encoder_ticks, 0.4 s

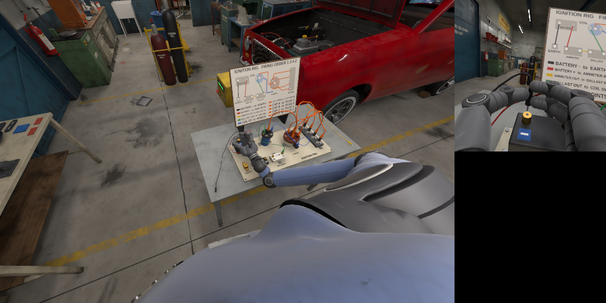R joints 15 59 -71 107 64 -15 130, 726 -414 994, 100 -2 4, -2 -100 7, 1, tips 0 -14 159, 15 9 161, -15 11 161. Torso joints 913. Base. Camera 122 -41 1722, 56 -26 -79, -43 -90 0
2219,2719,1238,3264,2778,1876,3524,1,0,-14,159,15,9,161,-15,11,161,913,0,0,2048

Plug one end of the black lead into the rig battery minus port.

2212,2704,1237,3236,2799,1910,3522,0,0,-1,151,15,-2,155,-15,0,155,913,0,0,2048
